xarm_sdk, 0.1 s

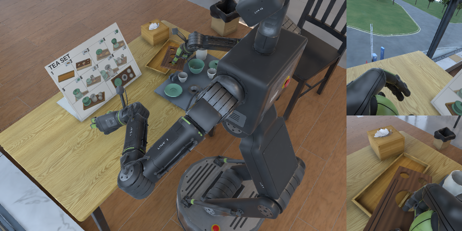R 516 -196 107, 33 41 -85, 44 -86 -25, 18, tips 15 26 124, 15 74 125, 6 45 63, -10 42 56, -22 41 51. L 482 328 172, 68 -27 -68, -32 -95 5, 31, tips 15 -24 124, 24 -70 125, 6 -70 125, -10 -40 66, -21 -39 60. Base. Camera -215 751 1158, 38 -49 -78, -78 -62 1
right.set_servo_cartesian([516.0, -196.1, 107.1, -163.6, -27.8, 18.9])
right.set_gripper_position(162)
right.move_thumb(15.3, 26.0, 123.9)
right.move_index(15.0, 73.6, 125.2)
right.move_middle(6.1, 45.0, 63.1)
right.move_ring(-10.3, 41.9, 56.2)
right.move_little(-21.8, 41.4, 50.9)
left.set_servo_cartesian([482.3, 328.0, 171.8, 175.6, -46.8, -15.7])
left.set_gripper_position(272)
left.move_thumb(15.0, -24.0, 124.2)
left.move_index(23.6, -69.6, 125.3)
left.move_middle(6.1, -69.7, 125.0)
left.move_ring(-9.8, -40.4, 65.8)
left.move_little(-21.5, -39.4, 59.5)
base.move(0.0, 0.0, 0.0)

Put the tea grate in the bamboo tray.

right.set_servo_cartesian([529.7, -200.6, 90.4, -170.2, -25.2, 15.3])
right.set_gripper_position(28)
right.move_thumb(16.3, 41.3, 119.9)
right.move_index(16.3, 58.0, 122.1)
right.move_middle(6.1, 45.1, 63.0)
right.move_ring(-10.5, 42.1, 56.1)
right.move_little(-21.2, 40.9, 51.1)
left.set_servo_cartesian([459.7, 370.4, 162.3, 178.1, -46.2, -8.9])
left.set_gripper_position(273)
left.move_thumb(14.7, -23.6, 124.1)
left.move_index(23.6, -69.5, 125.3)
left.move_middle(6.6, -69.6, 125.0)
left.move_ring(-9.9, -40.5, 65.4)
left.move_little(-21.3, -39.5, 59.7)
